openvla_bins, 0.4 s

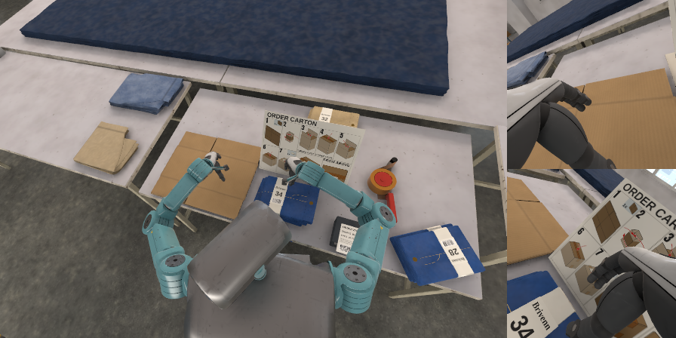R 151 26 1062, -10 51 86, -10 -86 50, 63, tips 15 7 124, 21 86 126, 4 86 125. L -147 -5 1116, 31 42 85, 25 83 -50, 96, tips 15 12 123, 21 -106 124, 4 -106 125. Base. Camera 1850, -11 -49 -87

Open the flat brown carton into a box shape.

128 128 128 128 128 128 168 128 128 128 128 128 128 128 128 128 128 128 128 128 128 128 255 128 128 128 128 128 128 128 128 128 157 184 128
